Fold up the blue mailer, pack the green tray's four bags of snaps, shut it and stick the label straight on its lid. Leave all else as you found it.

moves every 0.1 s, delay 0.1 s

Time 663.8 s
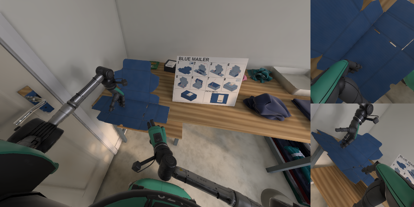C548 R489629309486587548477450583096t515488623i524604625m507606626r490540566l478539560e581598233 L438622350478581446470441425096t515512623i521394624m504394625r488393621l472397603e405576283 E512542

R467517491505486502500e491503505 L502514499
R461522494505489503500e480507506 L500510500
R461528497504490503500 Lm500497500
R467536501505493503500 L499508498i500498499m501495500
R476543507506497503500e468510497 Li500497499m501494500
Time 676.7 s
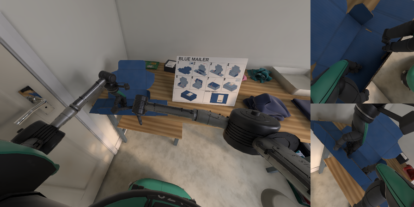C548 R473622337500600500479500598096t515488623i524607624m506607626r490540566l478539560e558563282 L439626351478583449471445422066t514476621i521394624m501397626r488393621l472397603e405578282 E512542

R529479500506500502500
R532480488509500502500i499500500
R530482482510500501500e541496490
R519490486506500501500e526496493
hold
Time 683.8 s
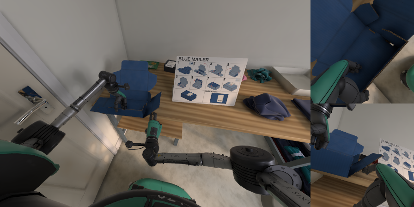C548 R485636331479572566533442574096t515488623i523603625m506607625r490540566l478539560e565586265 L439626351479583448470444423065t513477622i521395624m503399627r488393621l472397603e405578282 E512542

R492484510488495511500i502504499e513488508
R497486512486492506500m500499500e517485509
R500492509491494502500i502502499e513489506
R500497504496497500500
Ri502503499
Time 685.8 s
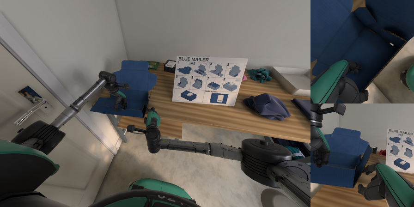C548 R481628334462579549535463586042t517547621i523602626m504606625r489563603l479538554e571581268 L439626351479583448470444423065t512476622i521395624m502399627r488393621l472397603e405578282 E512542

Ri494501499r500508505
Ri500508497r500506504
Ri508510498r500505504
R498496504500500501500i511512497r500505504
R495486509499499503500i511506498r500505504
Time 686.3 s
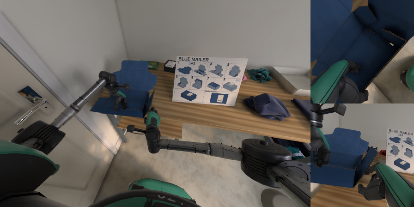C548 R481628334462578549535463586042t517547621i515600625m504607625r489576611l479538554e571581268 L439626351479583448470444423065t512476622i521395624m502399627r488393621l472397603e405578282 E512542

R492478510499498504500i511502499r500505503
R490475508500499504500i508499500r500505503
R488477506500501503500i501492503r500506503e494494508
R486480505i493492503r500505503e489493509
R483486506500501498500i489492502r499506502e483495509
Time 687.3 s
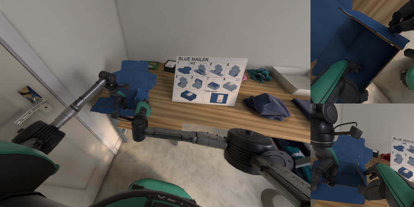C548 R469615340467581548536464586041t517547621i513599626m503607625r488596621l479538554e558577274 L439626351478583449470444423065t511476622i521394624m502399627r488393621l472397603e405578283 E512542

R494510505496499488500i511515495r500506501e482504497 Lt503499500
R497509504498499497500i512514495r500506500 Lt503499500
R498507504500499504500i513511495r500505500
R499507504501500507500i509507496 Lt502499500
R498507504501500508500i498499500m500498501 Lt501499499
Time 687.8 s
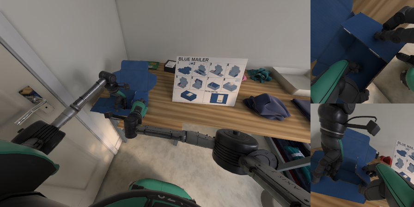C548 R467618342478587545531462587048t517547621i528612622m504608625r488606622l479538554e551578274 L439626351479583448470444423065t514476622i521394624m503399627r488393621l472397603e405578283 E512542

R498508504501499508500i491496502m500496502
R499508504500499506500t501502499i491496502m501494503
Rt503504497i491495501m502492503
Rt504507496i497497501m503490503
Rt504508495m502489502 Lt499500500
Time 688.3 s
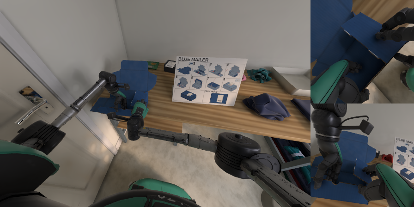C548 R466619342469582548535463586046t516547621i522607624m504608625r488607622l479538554e553580273 L439626351478583448470444423065t515476621i521394624m502398627r488393621l472397603e405578283 E512542

R499507503497499501500t503509494i503498501m502488502 Lt499499499
Lt498498499
Lt498498498
hold
hold
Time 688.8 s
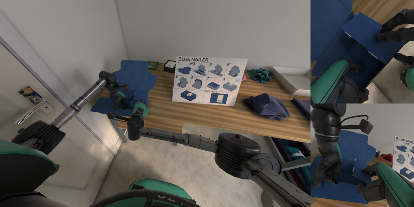C548 R466619342469582548536463586042t519549618i522604625m505608626r488607622l479538554e553580272 L439626351478583449470444423064t514475620i521394624m502398627r488393621l472397603e405578283 E512542

R497506503 L498508498
R496506502 L496508497 B502498500
R494506500 L494508495 B504496500
R492506499 L492509494 B507494500
R490506497 L491509493 B508493501
R489507496498499500500 L489508492496501500500 B510491501
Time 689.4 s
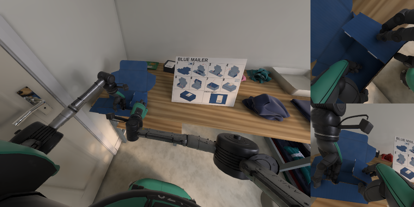C548 R464619341469582548536463586042t519549618i522604625m505608626r488607622l479538554e552580272 L437626350479583449470444422064t513475620i521394624m502398627r488393621l472397603e403578282 E512542

R487507495 L488508491 B510491501
R487506495 L488508490 B511490501
R488506495 L488508491 B511490501
R488506496 L489508491 B510491501
R490506497e493499501 L491508492 B509493501
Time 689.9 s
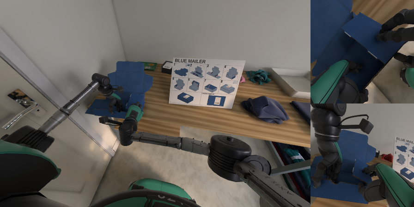C548 R459619337469582548536463586041t519550618i522604625m505608626r488607622l479538554e547581271 L432626346478583449470444423064t513475620i521394624m502398627r488393621l472397603e399577277 E512542

R491506498 L492508493 B507494501
R493506500 L494508495 B505495500
L496508497
hold
R498506503
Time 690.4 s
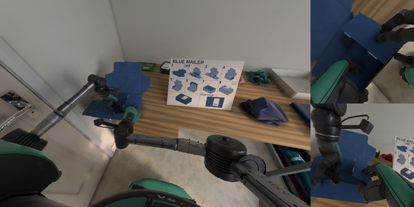C548 R456619335469582548536463586041t519550618i522604625m505608626r488607622l479538554e544581271 L429626343478583449470444423064t513476620i521394624m502398627r488393621l472397603e396576275 E512542

hold
hold
hold
R499501502500500500500t498496503i499502499m498498499 L499502502500500500500
Rt493474508i498503499m497496499
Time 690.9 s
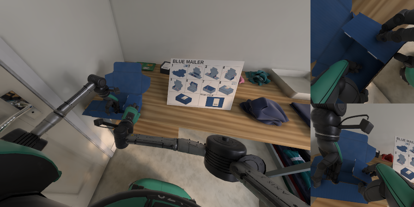C548 R456619335469582548536463586041t519550618i522604625m505608626r488607622l479538554e544581271 L429626343478583449470444423064t513475620i521394624m502398627r488393621l472397603e396576275 E512542

Rt489455507i498504499m496496499 Lt501499500
R500503501t495476504i498500500m498495500 Lt502499499
Rt501500499i499496501m500494501 Lt502499499
Rt504513499i500496502m502494503
Rt503511499i502495502m503493503
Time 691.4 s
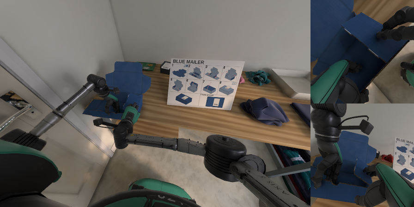C548 R456618335469581549536462585070t512522626i520606624m502606624r488607622l479538554e545581271 L429626343478584450470445422065t515476619i521394624m503396627r488393621l472397603e395576274 E512542

Ri503493503m504494504 Lt500498500
Ri503494502m505494503 Lt499498500m500491499
Ri502497501m504495502
Ri500501500m502496500
Ri498503499m500498498
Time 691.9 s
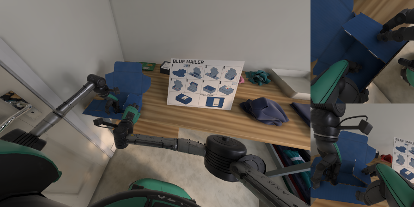C548 R456618335469581549536462585059t514530625i523602626m506605627r488607622l479538554e545581271 L429626343478584450470445422065t514475620i521394624m503396628r488393621l472397603e395576274 E512542

Ri496505498m498502497
R498507501501501499500i495507497m496502496
R498510502504502499500i495507497m495501497e491507493 L500503500
R498511503506503498500i498504498m496499499e489509490
R499511503506504498500i502499500m498495503e489509489
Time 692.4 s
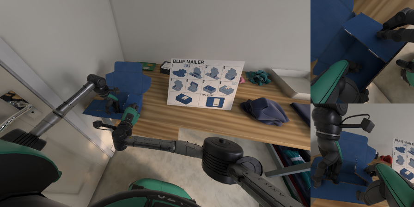C548 R455620335471579553537458583066t514530625i517611622m502609622r488608622l479538554e543582270 L429626343478584450470445422065t514475620i521394624m503396628r488393621l472397603e396576274 E512542

R499512503506504499500i506492503m501492505r499498500e488508490
R499512503505503499500i508491504m503492506r499497500e489507490 L500501501
R500511503502502499500i508491504m504492505r499496500 L500490500
Ri505491503m504490505r499496501 L500478499499500499500
Ri499489503m502487504 L498470498503499498500
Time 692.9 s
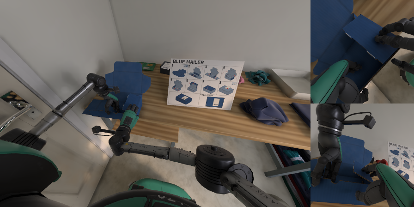C548 R455622336477574563541448575063t514530625i527605625m506609626r487606621l479538554e537585265 L429623343478583449470445422068t514474619i521394624m503389627r488393621l472397603e395576274 E512542

Ri493491503m498486502r500499502 L498469496508498496500
Ri489492502m495489500r500501501 L498470493513497495500
Ri490493501m492493499r501503501 L498472493515496494500
Ri490498500m491496498r502504499 L498473494516496494500
Ri491502498m493496498r502504498 L497473496516497494500
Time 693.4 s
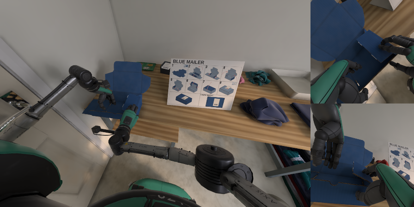C548 R454621336476573564540448575060t514529625i520602625m502607626r487608623l479538554e537585265 L429608341487593466470464412068t514473619i521394624m503388626r488393621l472397603e387571266 E512542

Ri494506497m497495498r501501499 L493474503516498494500
Rt500501500i499506498m501492500r500498500 L487477512516500494500
Ri506505498m505490502 L480480521516501494500
Rt499501500i511502500m508488505r500496501 L476482527516501494500
Rt498501500i509498501m508491505r499495501 L474483530517501495500
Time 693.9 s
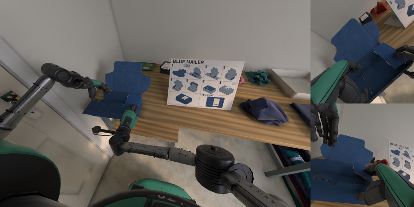C548 R455622336476574563540448576065t514529625i519609622m504608623r488609621l479538554e537585265 L423595347499600495469495405068t514473619i521394624m503388626r488393621l472397603e381569254 E512542

Ri502497502m505492505r499494501 L476485529516501495500
L484491519510501497500
hold
hold
hold
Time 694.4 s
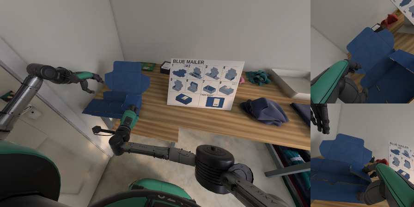C548 R455622336476574563540449576064t513529625i523607624m511608627r487603622l479538554e537585265 L415590357505599513468514406068t514473619i521394624m503388626r488393621l472397603e383573252 E512542

hold
hold
L500501501
L501501501
hold
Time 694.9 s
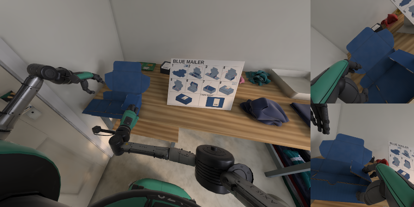C548 R455622336476574563541449576064t513529625i523607624m511608627r487603622l479538554e537585265 L415590357505599513468514406068t514474619i521394624m503388626r488393621l472397603e383573252 E512542

L500500501
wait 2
Lt504498500i500497499
Lt527485499i501487494m500492498r500497499
Lt546467489i503478488m501482494r499488496l497495497
Lt546450473i505469477m501473487r497476488l493488492
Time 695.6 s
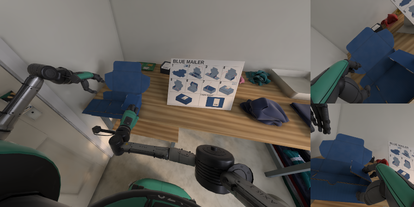C548 R455622336476574563541449576064t513529625i523607624m511608627r487603622l479538554e537585265 L416590357505599513468514406067t531466620i522386621m503382625r488391621l472396603e383573252 E512542

Lt521443460i504476480m501473484r496473484l490484486
Lt496452462i502487488m501479484r496482487l491486486
Lt491473477i501495494m500488489r498490492
Lt494490491i500500499r499496496
Lt500501501i499516510m500507505r500502501
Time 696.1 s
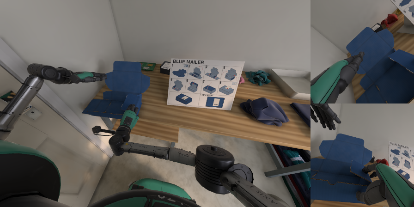C548 R455622336476574563541449576064t513529625i523607624m511608627r487603622l479538554e537585265 L416590357505599513468514406028t561398573i526360601m504348605r483360603l461380589e383573252 E512542

Lt502504504i498539511m500534516r501520511l501507504
Lt502504505i498550503m501556511r503543511l504527510
Lt504504503i498537494m501550500r503552501l507544506
Lm500529494r502539492l506538496
Lt502502501i500506497m500511496r501518492l503522493
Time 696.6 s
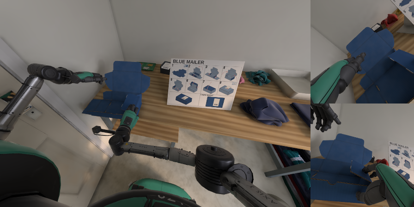C548 R455622336476574563541449576064t513529625i523607624m511608627r487603622l479538554e537585265 L415590357504599513468514406000t564402578i523415608m505407616r486412611l466417598e383573252 E512542

Lt500502502i500504497m500506496l501508496
Ll501503498
Lt524531510
Lt527538512
Lt525542509
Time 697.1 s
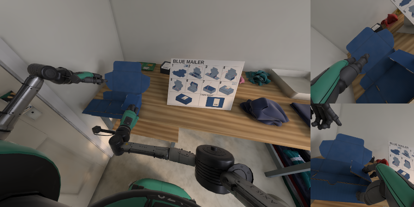C548 R455622336476574563541449576064t513529625i523607624m511608627r487603622l479538554e537585265 L416590357505599513468514406000t578418585i523420605m505416611r487422606l469431591e383573252 E512542

Lt514543506
Lt506543505
Lt504543500
Lt500542496
Lt496541492
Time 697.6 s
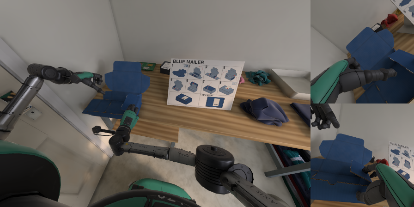C548 R455622336476574563541449576064t513529625i523607624m511608627r487603622l479538554e537585265 L416590357505599513468514406053t597485594i523420605m505416611r487422606l469431591e383573252 E512542

Lt491534494
Lt489522500
Lt489511504
Lt487506507
Lt483509507
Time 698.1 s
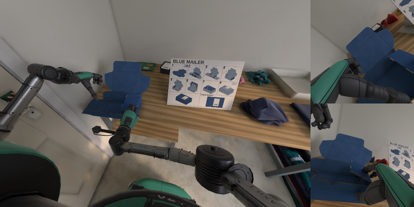C548 R455622336476574563541449576064t513529625i523607624m511608627r487603622l479538554e537585265 L416590357505599513468514406089t586522594i523420605m505416611r487422606l468431591e383573252 E512542

R501503501 Lt479506510
R501499501495499500500e503503498 Lt476504511
R500497502494498500500 Lt478503508
R499496503494497500500e503503498 Lt478502506
R498497505494498500500e500502498 Lt477502504
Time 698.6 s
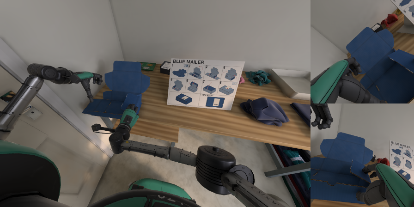C548 R455621336476577560540452578063t512529625i523607624m511607627r487603622l479538554e538586264 L416590357505599513468514406096t554531609i523420605m505416611r487422606l469431591e383573252 E512542

R497499505494498500500t502501500i498499500m489503496r501504499 Lt474500504
R497502505496498500500t503501500m489508494 Lt477499502
R499505504t504500500m489507494
R500507502i498492503m494502497
R500508500i497492503m502496502
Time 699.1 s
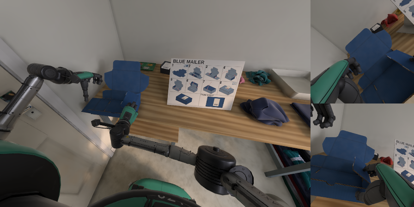C548 R453620338474580554537457582067t515529625i522609623m500612622r488606621l479538554e538586264 L416590357505599513468514406096t518531614i523420605m505416611r487422606l469431591e383573252 E512542

R501508500t499501500m505494504
Ri496488503m505494503r500501500
Rm505493503
Rt498501500i495489503m507489504
Ri495492502m507487504
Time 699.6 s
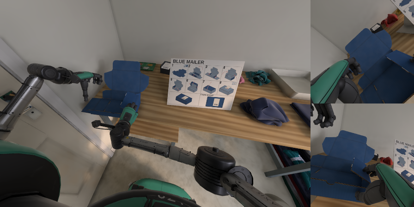C548 R453621338474580555537456582065t515528626i521607624m502610624r487607621l479538554e537586264 L415590357504599513468514406096t517531614i523420605m505416611r487422606l469431591e383573252 E512542

R499507500497500500500t496501500i496492503m506485504
Ri499492502m502484502
R500506500t497501499i500491502m498484501
Rt499501499i502495501m494487500
hold
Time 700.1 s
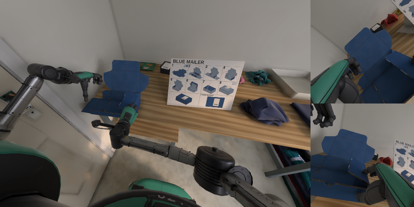C548 R453621338475580555537456582061t511527626i520600626m508605626r487607621l479538554e537586264 L415590357505599513468514406096t517531614i523420605m505416611r487422606l469431591e383573252 E512542

hold
hold
R502507499
R505507499
R507506499t502502500i499508498m499504500
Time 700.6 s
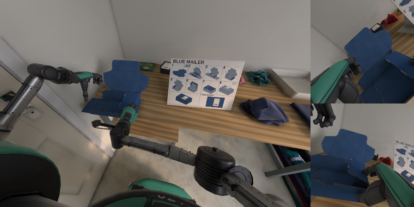C548 R453621338475580555537456582060t511527625i522600626m505604626r487607621l479538554e537586264 L415590357505599513468514406096t517531614i523420605m505416611r487422606l469431591e383573252 E512542

R508506499t504501500i498509497m498507499
R508507499t505501500i496509496m497509498
R507505500i496507496
R505506500i497502499m499499500
R503506500t499501500i499500500m501495501
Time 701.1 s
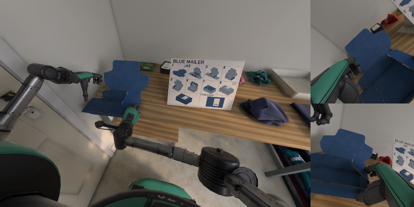C548 R457622337474580554537456582070t516527625i519612622m502612624r487607621l479538554e540587264 L416590357505599513468514406096t517531614i523420605m505416611r487422606l469431591e383573252 E512542

R501505500
hold
hold
Rt497501499m502492502
Rt495502499i499498501m503489503 Lt502500500l499500500
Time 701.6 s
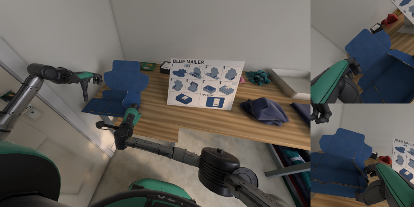C548 R457623337475580554537457582071t515527626i519614620m503610624r487607621l479538554e541587264 L415590357505599513468514406096t517531614i523420605m505416611r487422606l469431591e383573252 E512542

Rt494502499m503486503 Lt501498501i500497506m500499501
Rm501484503 Lt500493504i499489516m500495506r500496505l499499502
R500504500t500501500m499483502 Lt499487507i498479518m499490510r500487512l500492510
Rt504501501i499500500m497483502 Lt499485507i499475509m499483511r501479514l503478514
Lt498488505i499491504m499484508r501482509l503469508
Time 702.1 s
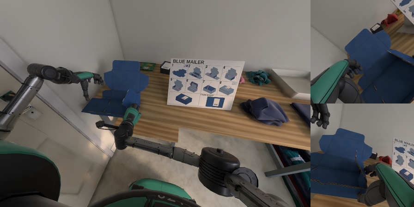C548 R457623338475580554537456582068t510527625i519613621m506607626r487607621l479538554e540587264 L415590357504599513468514406096t517522619i522401623m504407619r487412616l467425599e383573252 E512542

Lm500490504r501486503l503476500
Rm500517496 Li499502501r500493501l503488497
Rm501517497 Ll502497499
Rt499501500i500498501m501512498
Rm500501500
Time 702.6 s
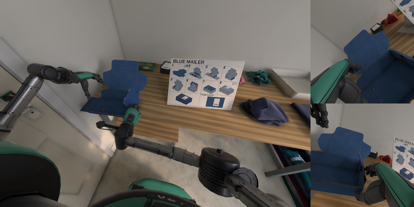C548 R457624337475581553537457582069t514527626i518615620m504608625r487607621l479538554e540587263 L416590357505599513468514406096t515512623i521395624m504394625r488393622l472396602e383573252 E512542

Rm500499501
Rt499501500
Rm500499500 Ll500499500
hold
hold
hold
Ri499499500
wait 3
Rt500501500
hold
Rt501501500i500499500
hold
hold
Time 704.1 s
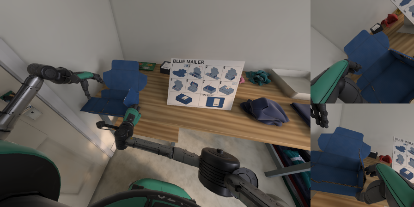C548 R457624337475581553537457582067t513527626i517613621m504606625r487607621l479538554e540587263 L416590357505599513468514406096t515512623i521395624m504394625r487393622l472397603e383573252 E512542

hold
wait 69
L503508496493500502500
L506515491486500505500
L508519489482499506500
L508519490481499506500
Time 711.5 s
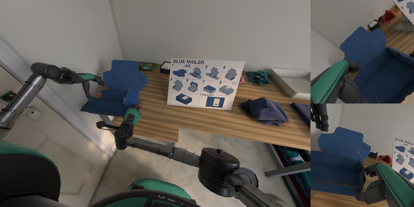C548 R457624337475581553537457582067t514527626i516611621m504606625r487607621l479538554e541587263 L417594355501600503468504405096t515512623i521395624m504394625r487393622l472397603e382570255 E512542

L508520490481499506500
L508520491482499505500
L507521492483499505500
L506523495485499505500
L504527497490500504500
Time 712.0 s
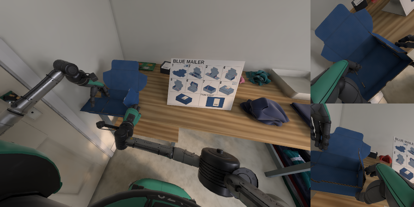C548 R457624337475581553537457582067t514527626i516611621m504606625r487607621l479538554e540587263 L420604349491595471471469409096t515512623i521395624m504394625r487393622l472397603e383565265 E512542

L503531498
L501533499500500500500
L501534500
L500532502
L500530502
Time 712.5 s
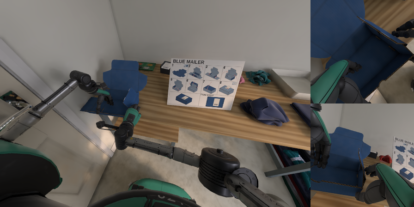C548 R457624337475581553537457582067t514527626i516611621m504606625r487607621l479538554e541587263 L421620347488592462472461412096t515512623i521395624m504394625r487393622l472397603e387570267 E512542

L500523503
L501517502
L500511501m500498500
R500500500 L500509498m500494500
R502500499i500499500 L503508496m500492500
